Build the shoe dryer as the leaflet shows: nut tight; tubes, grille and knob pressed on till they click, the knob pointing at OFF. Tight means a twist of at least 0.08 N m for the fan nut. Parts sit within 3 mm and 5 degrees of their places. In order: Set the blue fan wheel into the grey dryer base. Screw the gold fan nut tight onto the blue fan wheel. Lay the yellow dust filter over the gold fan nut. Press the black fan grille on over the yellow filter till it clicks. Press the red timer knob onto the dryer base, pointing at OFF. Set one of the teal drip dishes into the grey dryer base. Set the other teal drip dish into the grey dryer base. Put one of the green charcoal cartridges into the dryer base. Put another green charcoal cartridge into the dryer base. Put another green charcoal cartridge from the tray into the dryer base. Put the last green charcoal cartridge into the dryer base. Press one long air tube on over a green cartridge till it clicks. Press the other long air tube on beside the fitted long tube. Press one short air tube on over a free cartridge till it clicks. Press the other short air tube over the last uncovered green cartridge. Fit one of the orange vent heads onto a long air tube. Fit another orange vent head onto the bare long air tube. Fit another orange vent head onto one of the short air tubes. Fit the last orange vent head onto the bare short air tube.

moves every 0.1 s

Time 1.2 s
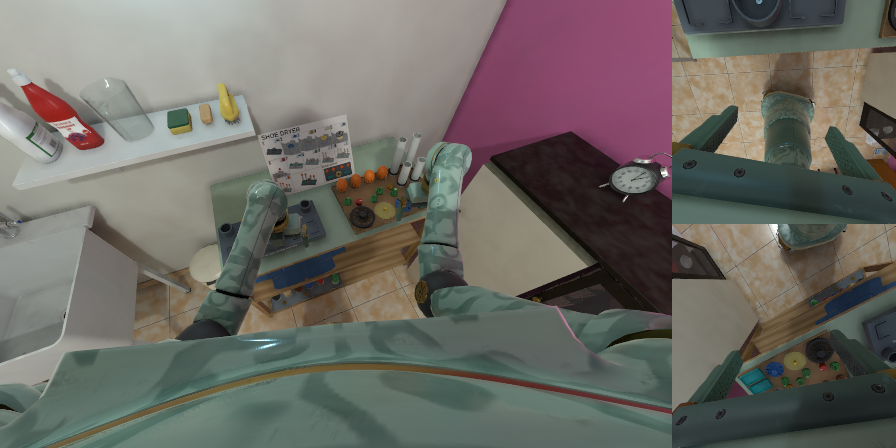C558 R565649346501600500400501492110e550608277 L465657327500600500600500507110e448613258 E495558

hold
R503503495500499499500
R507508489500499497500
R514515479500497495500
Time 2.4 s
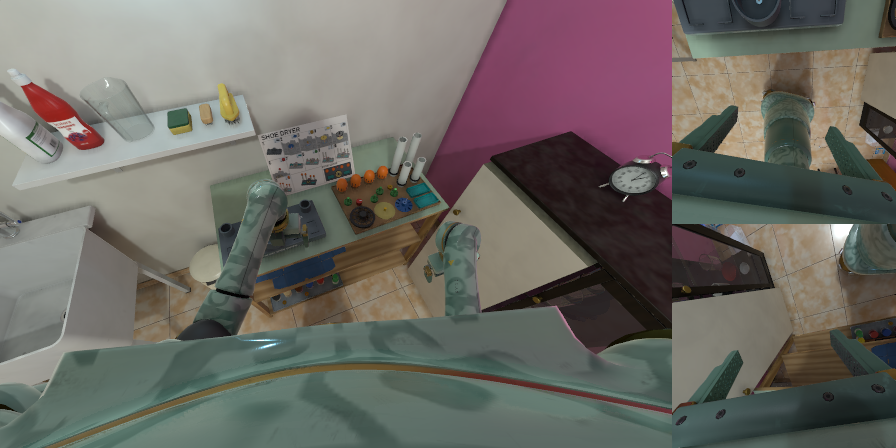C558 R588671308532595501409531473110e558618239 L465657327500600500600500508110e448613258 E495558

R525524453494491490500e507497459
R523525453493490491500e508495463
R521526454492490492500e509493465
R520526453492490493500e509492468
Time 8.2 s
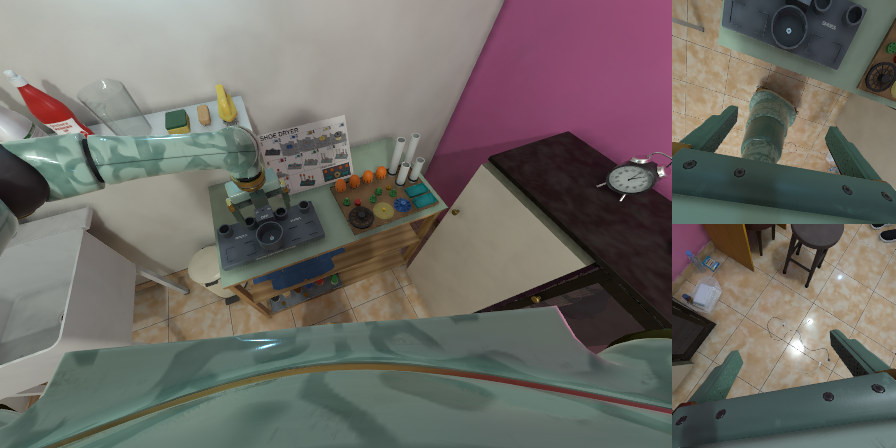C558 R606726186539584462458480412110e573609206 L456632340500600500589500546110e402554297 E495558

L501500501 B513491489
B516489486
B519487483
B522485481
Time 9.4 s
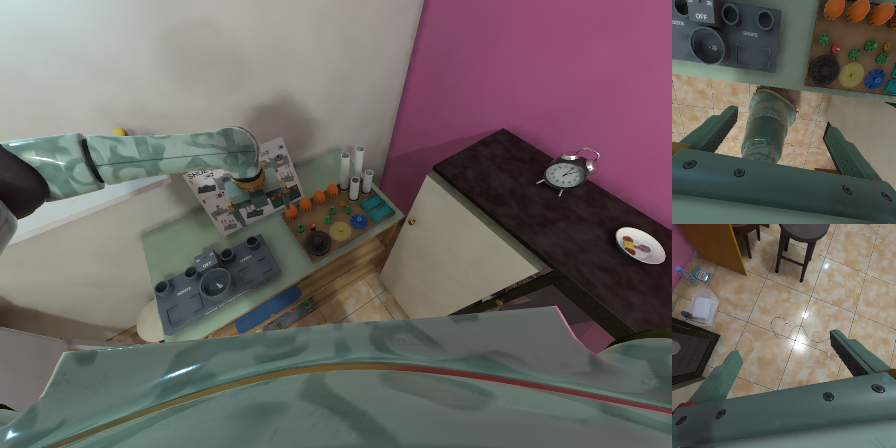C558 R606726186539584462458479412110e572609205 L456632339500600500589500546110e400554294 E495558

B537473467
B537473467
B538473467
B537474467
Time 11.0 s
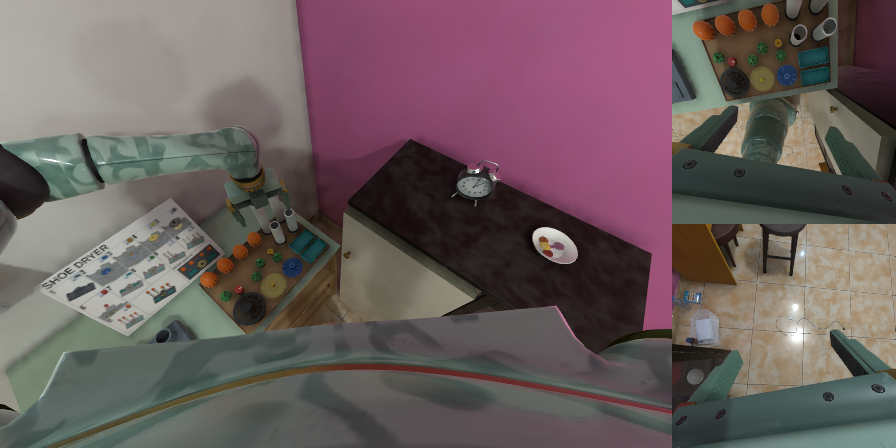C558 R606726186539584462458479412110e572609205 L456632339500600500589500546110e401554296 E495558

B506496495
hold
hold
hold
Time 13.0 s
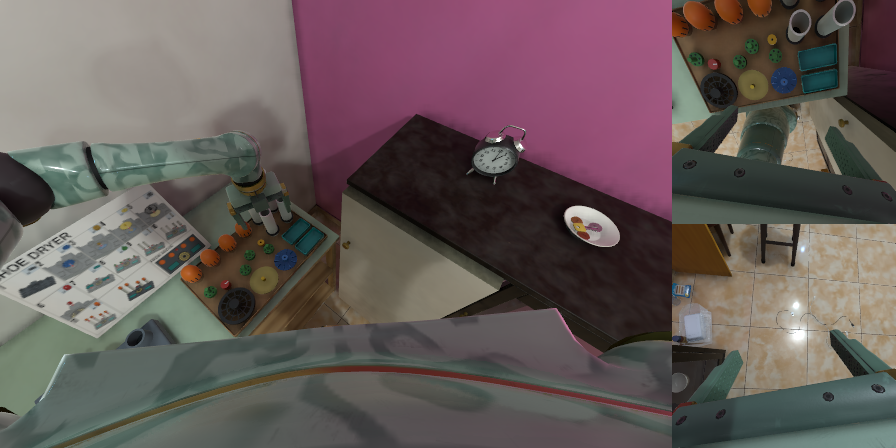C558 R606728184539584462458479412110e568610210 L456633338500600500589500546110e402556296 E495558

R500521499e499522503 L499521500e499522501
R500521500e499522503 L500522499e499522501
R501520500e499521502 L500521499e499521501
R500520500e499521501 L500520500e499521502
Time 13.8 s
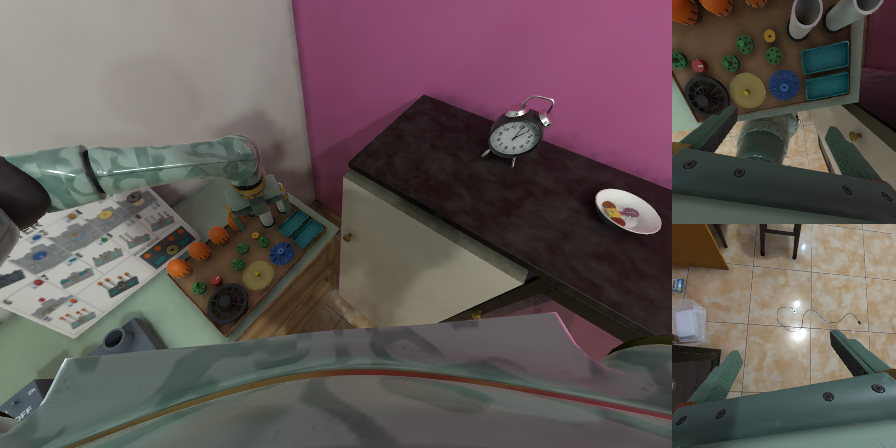C558 R606728182539584462458479412110e567611210 L456634336500600500589500546110e401556295 E495558

R500520499e498521502 L500521500e499522502
R500520500e498521501 L500520499e498522502
R500520500e498521502 L500520500e498522502
R500521500e500522505 L500521500e499522502
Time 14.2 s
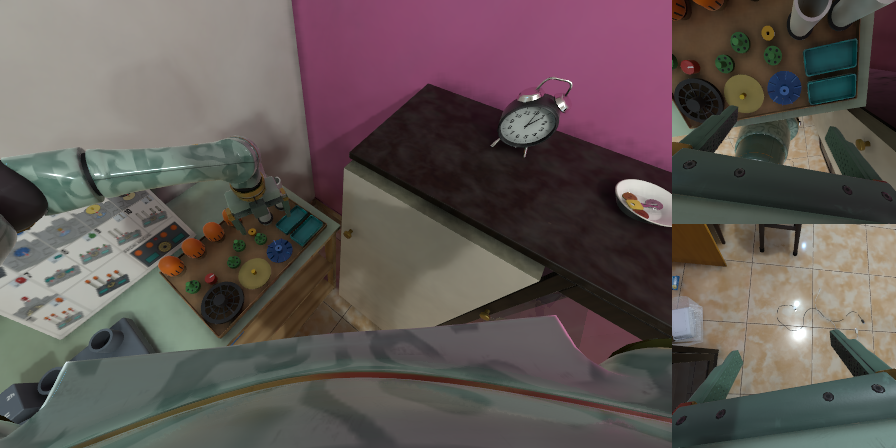C558 R606728180539584462458479412110e567611209 L456634334500600500589500546110e400556294 E495558

R499521500e501522507 L500521500e499522503
R500520500e499520503 L500519500e498520503
R500520499e499521502 L500520500e498521503
R500521499e500522504 L500521500e498522503
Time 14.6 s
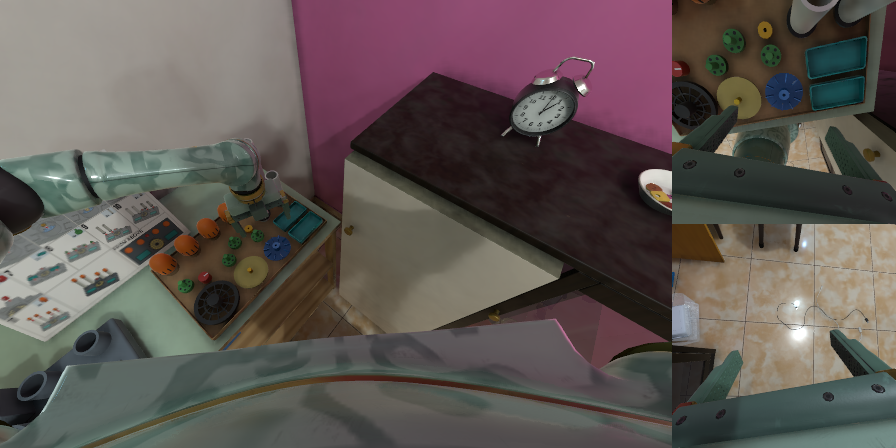C558 R606727178539584462458479412110e567611209 L456634332500600500589500546110e400556293 E495558

R500522500e501523507 L500522500e498523503
R500522501e500523506 L500521500e498523503
R500522500e500523506 L500521500e497523503
R499520500e498522503 L500520500e497522504
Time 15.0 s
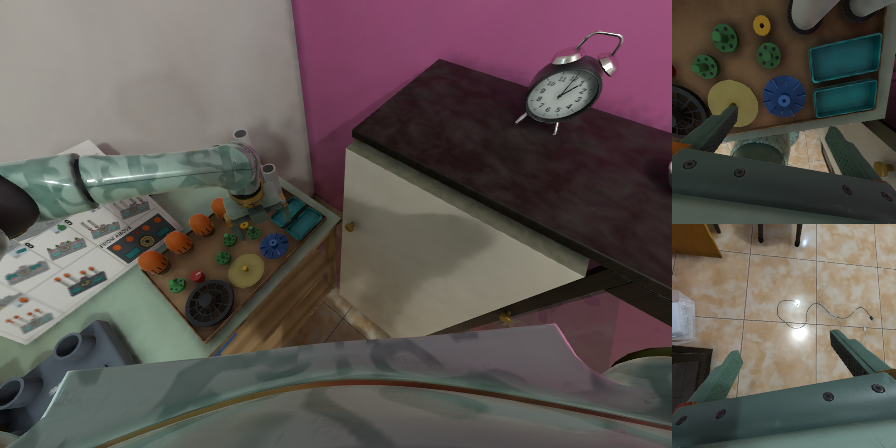C558 R607727176539584462458479412110e567611209 L456633330500600500589500546110e399556292 E495558

R499518500e494519499 L500517500e497520504
R499514500e490516494 L500513499e497517504
R500510501e493512497 L500509499e498512503
R500505501e497507501
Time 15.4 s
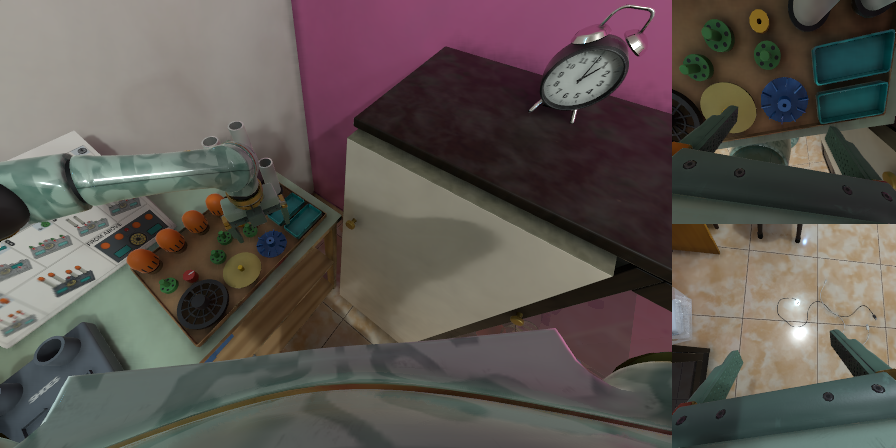C558 R607726174539584462458479412110e565611206 L457631327500600500589500546110e398556291 E495558

Re500502503
hold
hold
hold
hold
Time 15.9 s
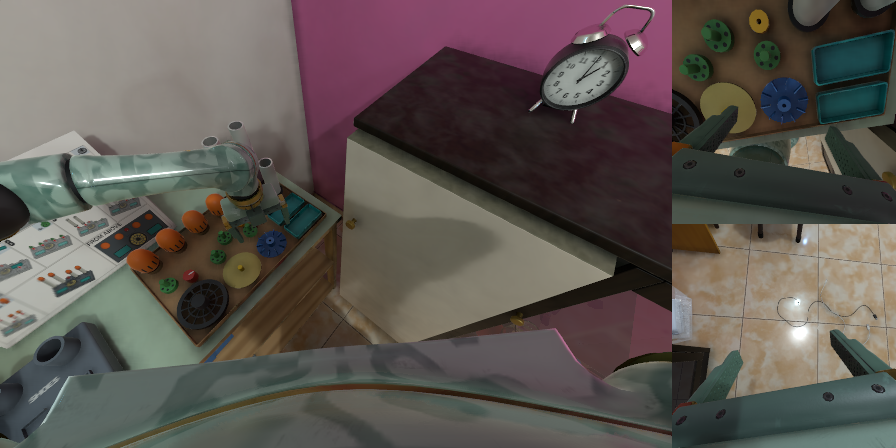C558 R607726174539584462458479412110e565611207 L457631327500600500589500546110e398557291 E495558

E506499
E527495
E558490
E593484
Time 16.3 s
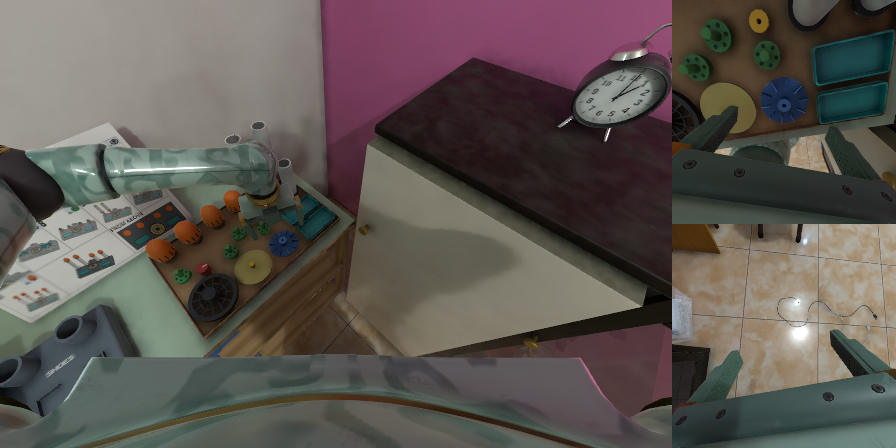C557 R598726161533584457446479418110e561612198 L469632332500600500594500534110e406557304 E503557

E621480
E637477
E637477
E623479
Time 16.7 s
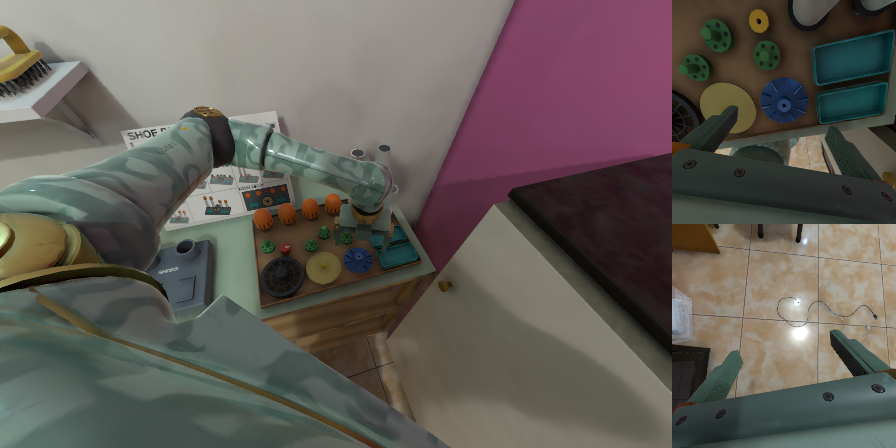C552 R546728120506584446411479458110e534613172 L526633334500600500598500479110e458559342 E534551

E595484
E559490
hold
hold
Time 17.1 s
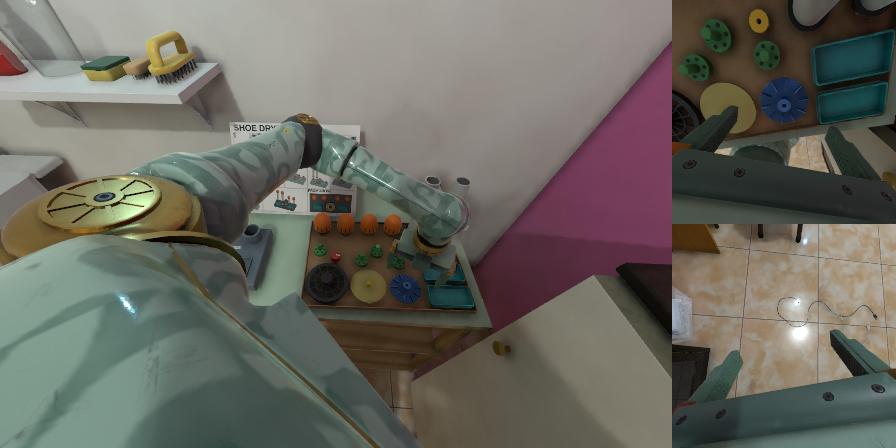C549 R515729112492584446404479483110e517614165 L552634323500600500589500455110e488560350 E549549

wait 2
L500500500
hold
L500501500500500500460
L500507501500500500460
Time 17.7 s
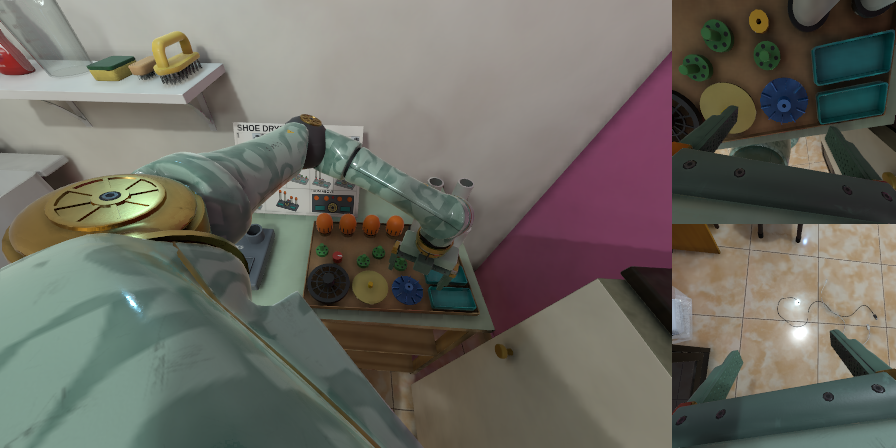C549 R515729112491584446404479483110e517614165 L552634323500600500589500454105e488560350 E550549

L501514501500500500460
L500518501500500500462
L500517500
L500510499
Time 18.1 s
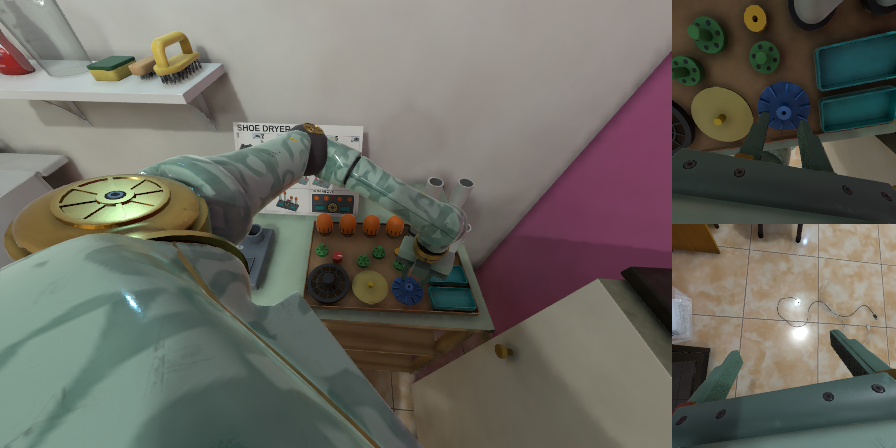C549 R515729112491584446404479483110e517614165 L553641324500600500589500454036e489563349 E550549

hold
hold
hold
hold
L500508501
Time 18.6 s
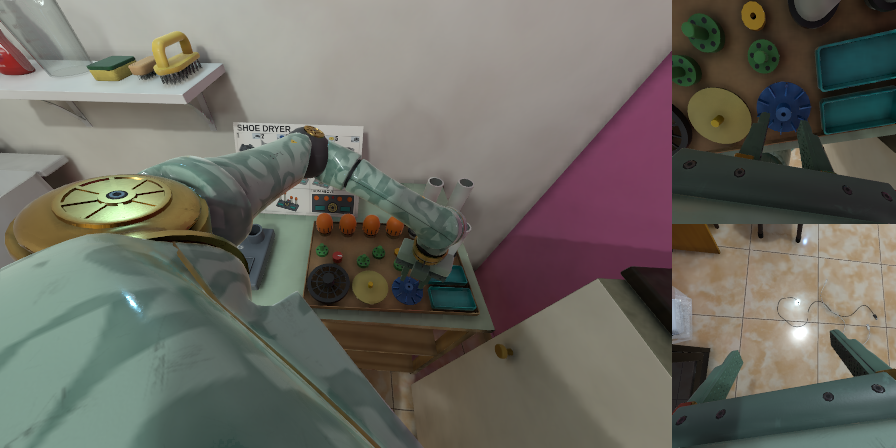C549 R515729112491584446404479483110e517614165 L553642324500600500589500454036e489564348 E550549

L500516501
L499519500
L499517500
L500511499
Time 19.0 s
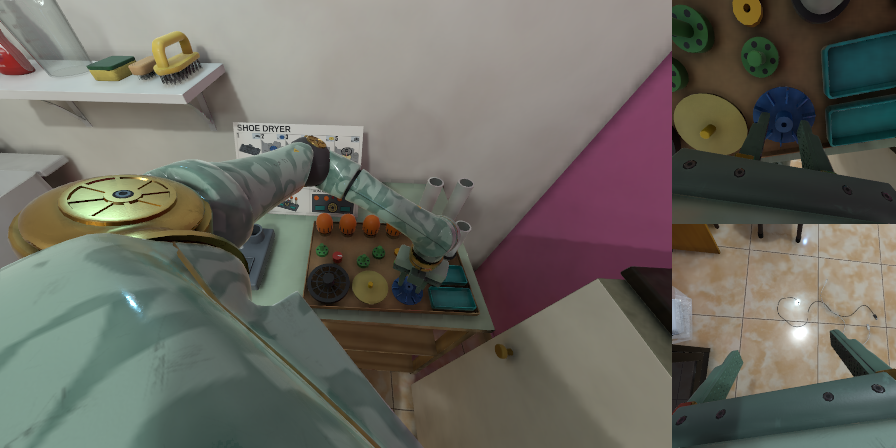C549 R515729112491584446404479483110e517614165 L552650324500600500589500454036e489568347 E550549

hold
hold
L500499500500500500464
hold
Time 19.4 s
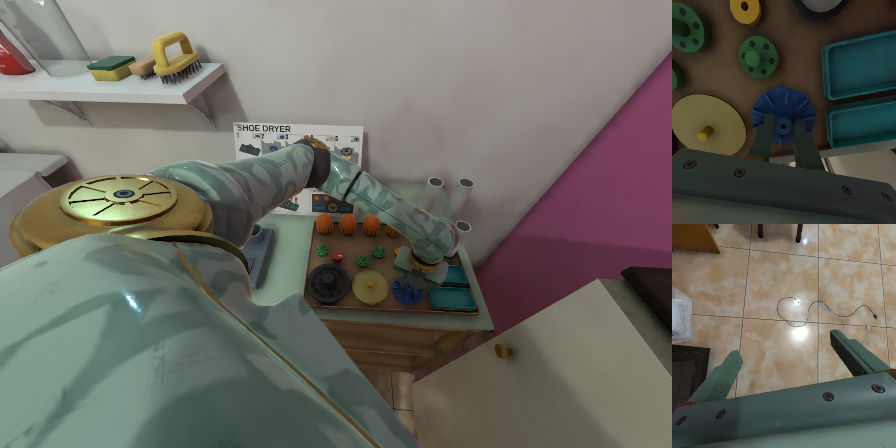C549 R515729112491584446404479483110e517614165 L553650324500600500589500454020e490569347 E550549

hold
hold
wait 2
L499491500
L497481501
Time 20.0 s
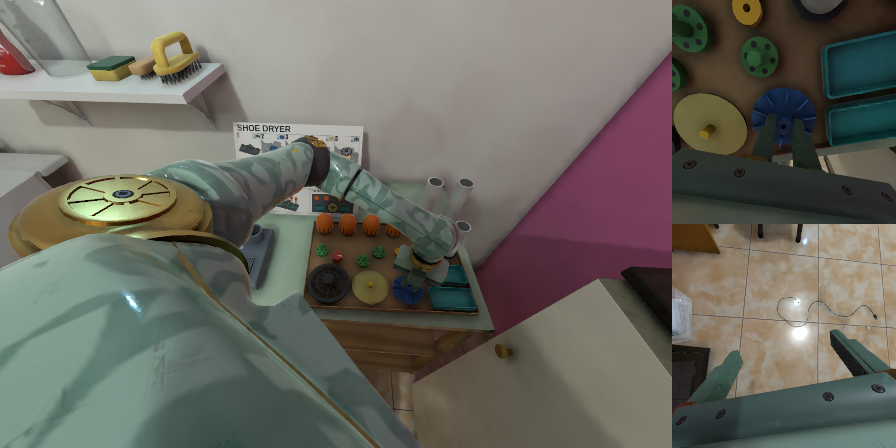C549 R515729112491584446404479483110e517614165 L552647324500600500589500454020e489568347 E550549

L487472504500498500500
L474471507499496500500
L460475510499495500500
L451481512500493501500
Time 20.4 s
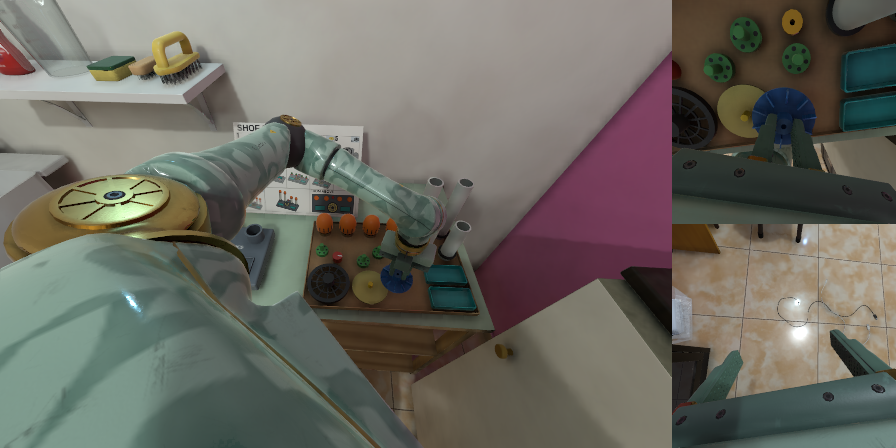C549 R515729112491584446404479483110e517614165 L540637327501600500591499459020e479561352 E550549

L446486513500492501500
L446488513500492501500
L445489513499492501500
L445489513500492501500
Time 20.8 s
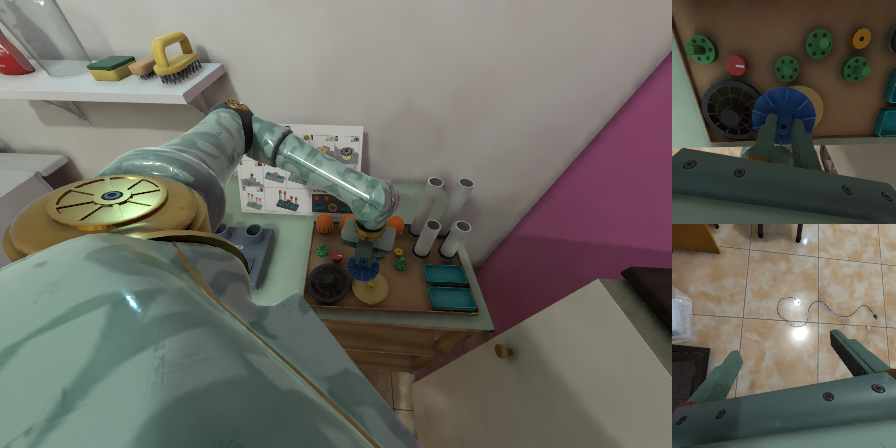C549 R515729112491584446404479483110e517614165 L518632333501600500595499470020e456555355 E550549

L445489512500493501500
L445490511500493501500
L445491510499492501500
L444491509500492500500
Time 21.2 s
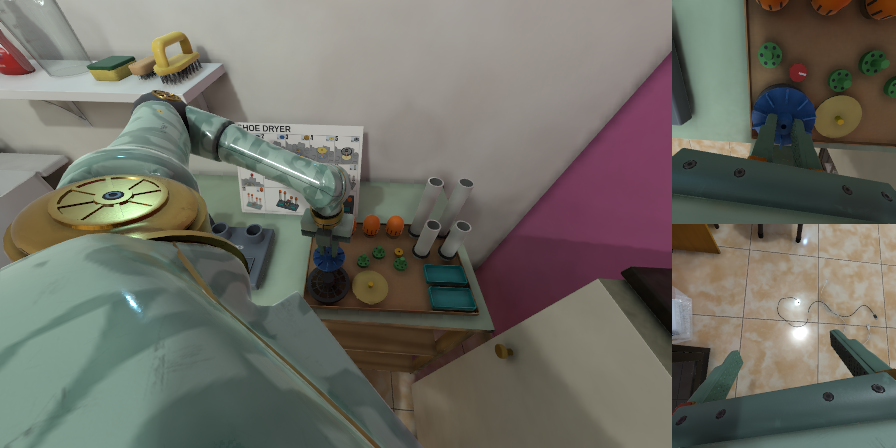C549 R515729112491584446404479483110e517614165 L498628337500600500598499479020e431550349 E550549

L445492509500492500500
L445493508500492501500
L445494507500492501500
L445494506500492501500e455485455
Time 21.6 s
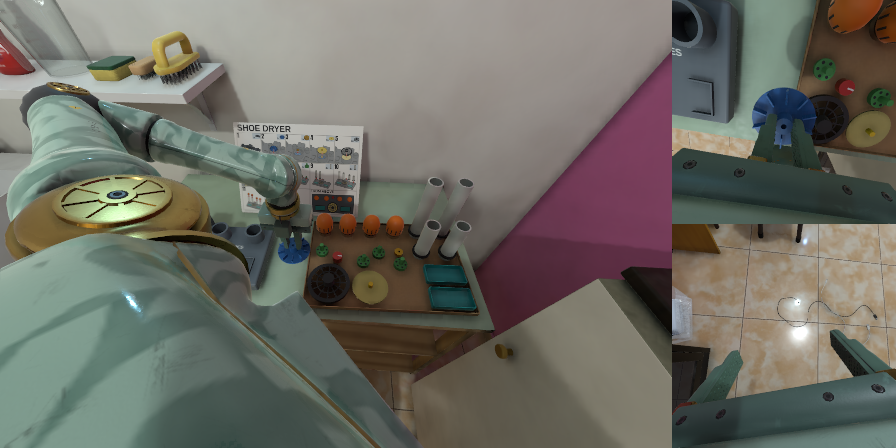C549 R515729112491584446404479483110e517614165 L472625341501600500600499492020e409542334 E550549

L444494505500492501500
L445495504500492500500
L444496504500492500500
L444497503500493501500e477488451
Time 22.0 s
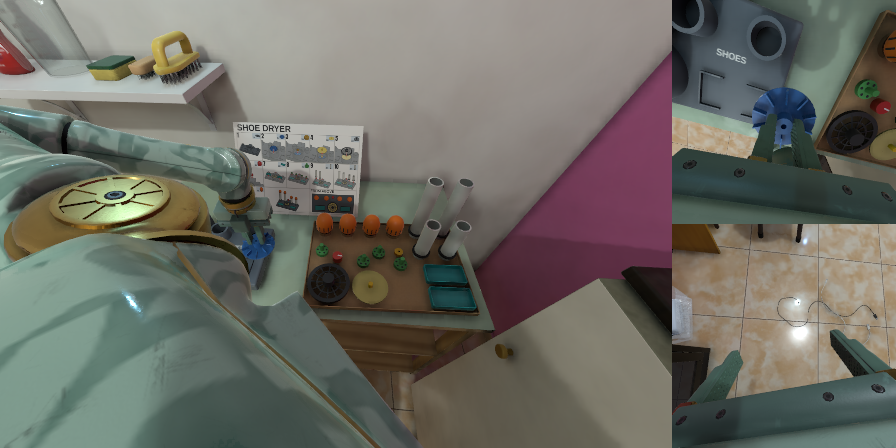C549 R515729112491584446404480483110e516614165 L449623342501600500600499503020e394535313 E550549

L444497502500493501500e482492453
L445498502500492501500e485493455
L445499501500492500500e490494460
L444500500500492500500e493495464
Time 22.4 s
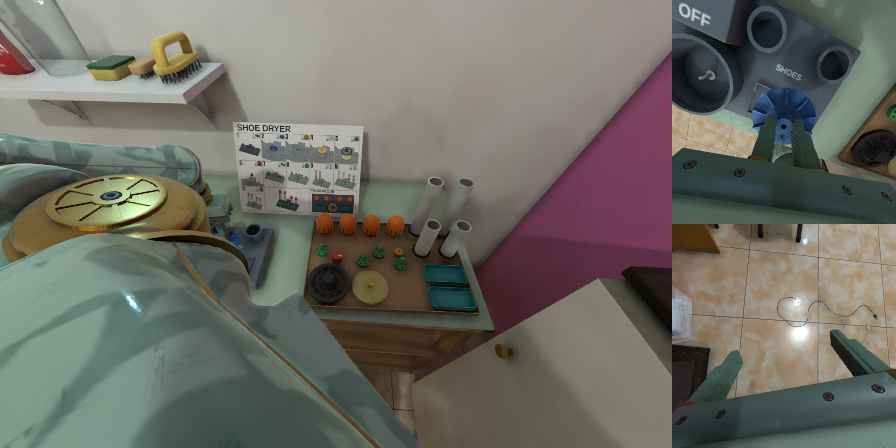C549 R515729112491584446404479483110e516614165 L426622343501600500599499514020e387533295 E550549

L444499500500492501500e495497468
L445501499500493501500
L448504499500493500500e500491486
R500500500 L452507499500493500500e503483499
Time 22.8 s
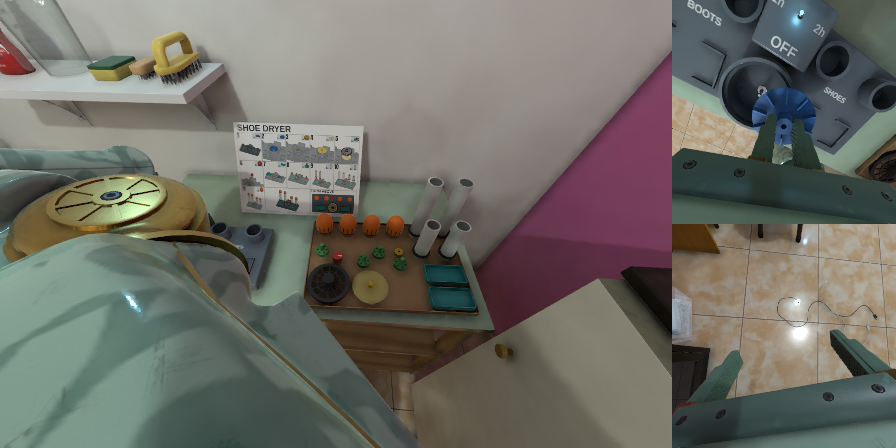C549 R515729112491584446404479483110e517614165 L403624342501600500597499525020e386531284 E550549

L465510500500495501500e504485508
L481512500e503492511
L492508500500499501500e501497507
Le500498503
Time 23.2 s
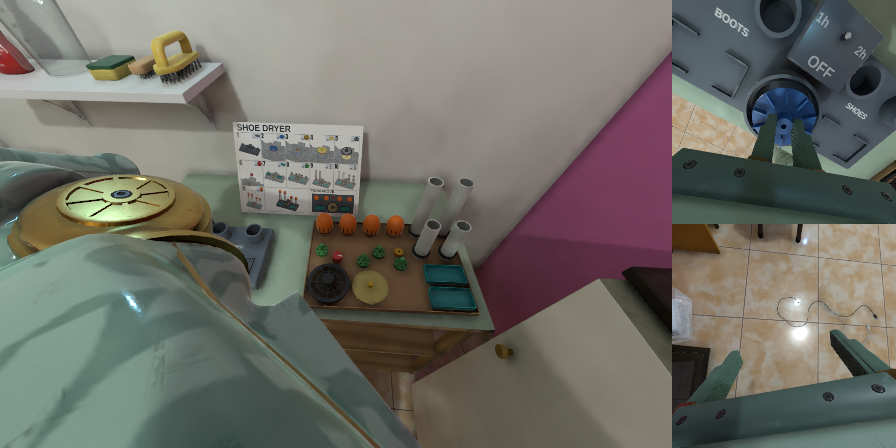C549 R515729112491584446404479483110e516614165 L395627342500600500596500528020e387527287 E550549

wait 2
L501500500
hold
L501500500
hold
L501499500
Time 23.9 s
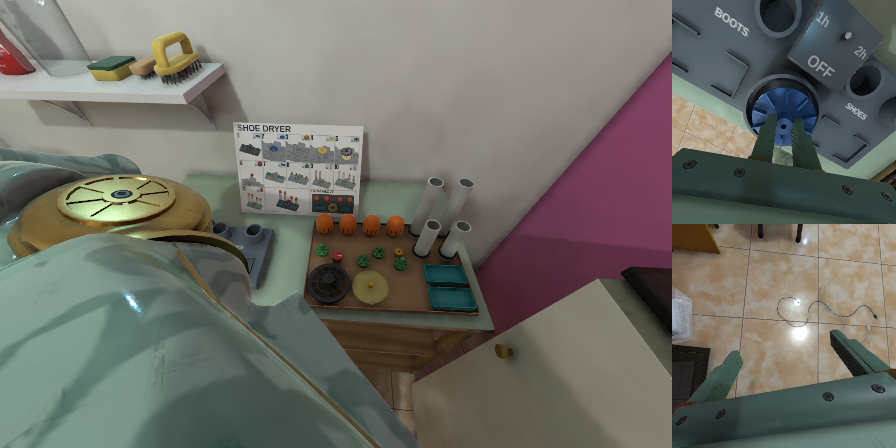C549 R515729112491584446404479483110e517614165 L396627342500600500596500528020e387527287 E550549

L501499500
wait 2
L499500500
L498501500
L498502500
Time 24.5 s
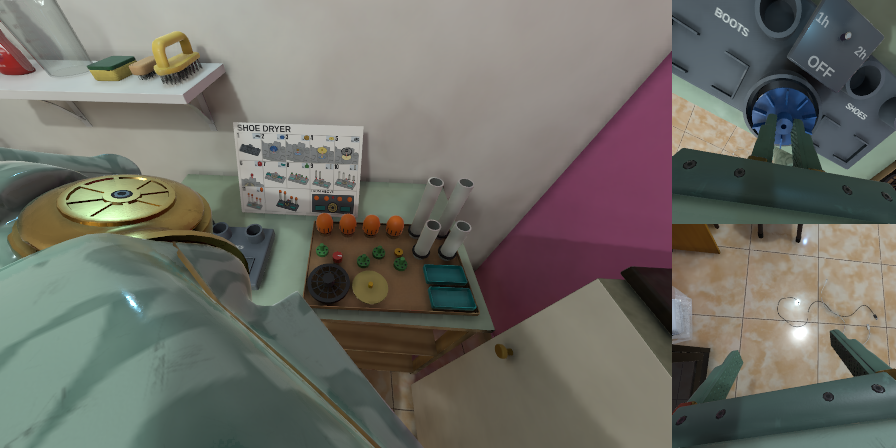C549 R515729112491584446404479483110e517614165 L396628342500600500596500528020e387527287 E550549

L499504500
L499505500
L500505500
L500505500
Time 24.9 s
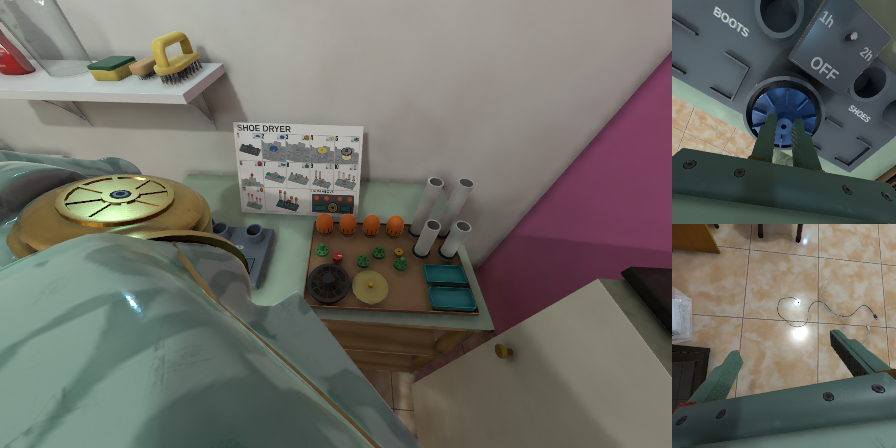C549 R515729112491584446404479483110e517614165 L395630342500600500596500528020e387528288 E550549

L500505500
L500505500
L500505500
L500505500
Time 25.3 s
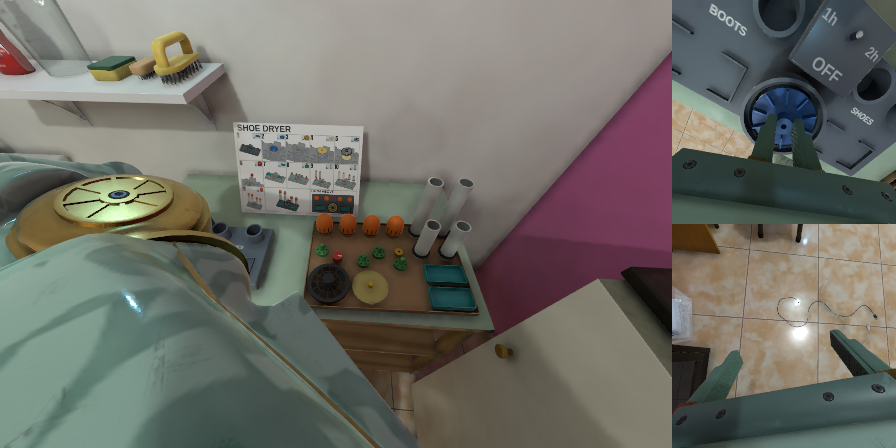C549 R515729112491584446404479483110e517614165 L395632343500600500596500528020e387529289 E550549

L500505500
L500506500
L500506500
L500505500
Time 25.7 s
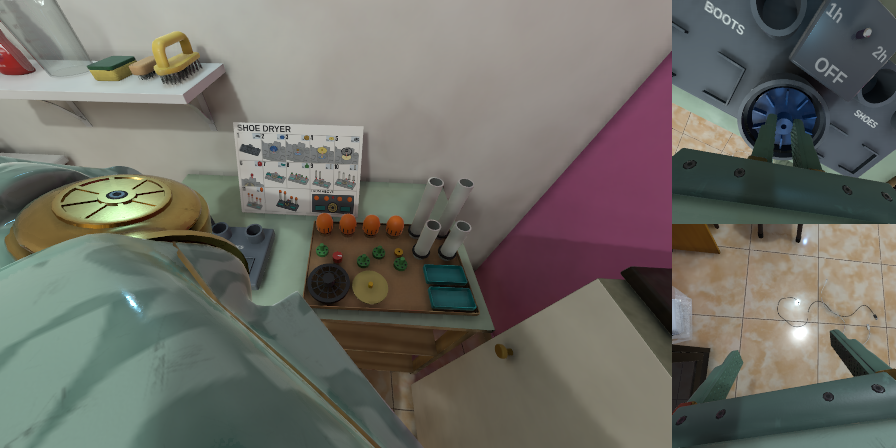C549 R515729112491584446404479483110e517614165 L395635343500600500596500528020e387530290 E550549

L500505500
L500505500
L501505500
L501505500
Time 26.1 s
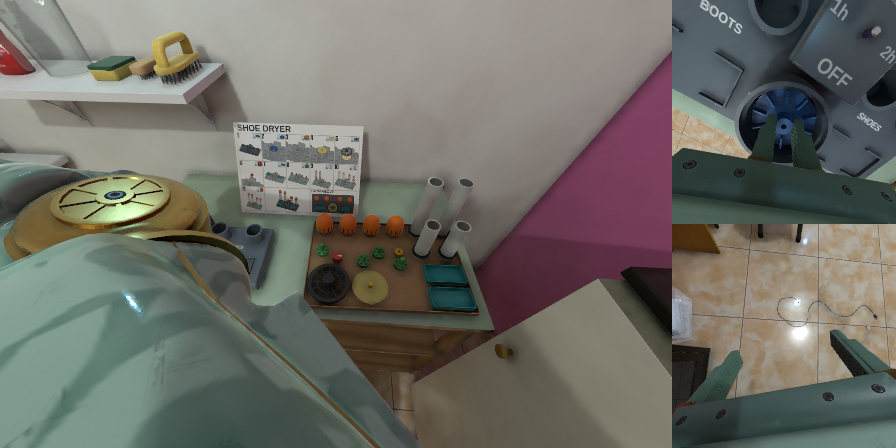C549 R515729112491584446404479483110e517614165 L395637343500600500596500528020e387532291 E550549

L500505500e499507498
L500505500e499506498
L500505500501500500500
L500505500
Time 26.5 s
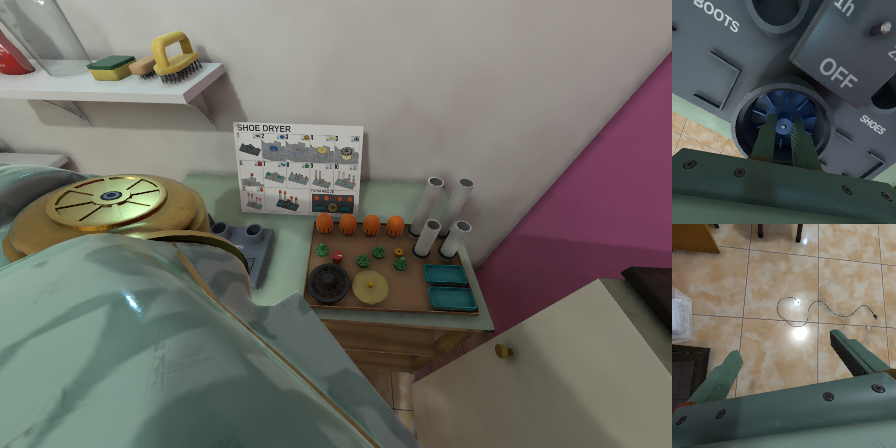C549 R515729112491584446404479483110e517614165 L395639343500600500596500528020e387534291 E550549

L500506500
L500506500
L500505500
L500500500
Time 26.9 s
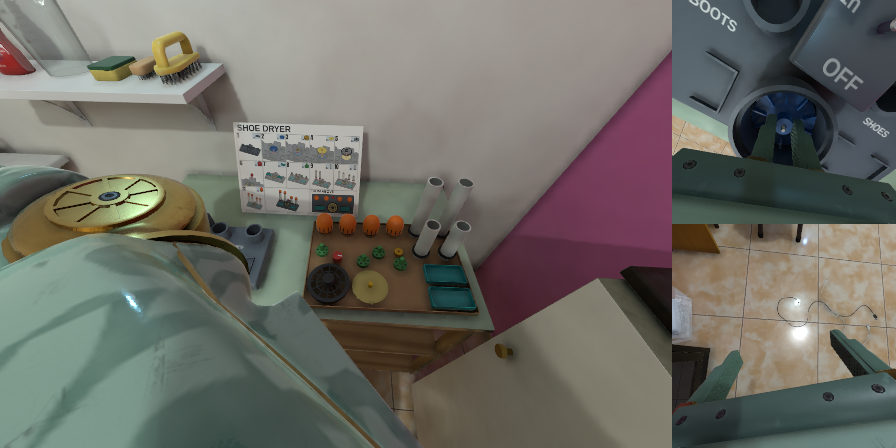C549 R515729112491584446404479483110e517614166 L395641343500600500596500528020e386535292 E550549

hold
hold
hold
hold
hold
